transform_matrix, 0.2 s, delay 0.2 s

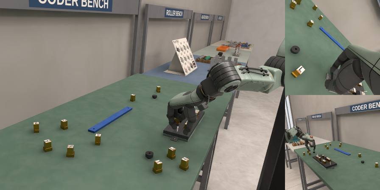R 662 -141 939, -21 -11 -97, 20 -98 6, 14, tips 20 33 149, 20 80 150, 8 52 89, -13 48 80. Base. Camera 1328 419 1323, -62 -72 -31, -78 62 9
matrix: 0.956 0.205 -0.210 0.662 0.186 -0.977 -0.108 -0.141 -0.227 0.064 -0.972 0.939; gripper: 0.014; thumb: 0.020 0.033 0.149; index: 0.020 0.080 0.150; middle: 0.008 0.052 0.089; ring: -0.013 0.048 0.080
base: 0.000 0.000 0.000

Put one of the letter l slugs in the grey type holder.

matrix: 0.998 0.057 -0.012 0.724 0.057 -0.997 -0.059 -0.106 -0.015 0.059 -0.998 0.929; middle: 0.008 0.052 0.090
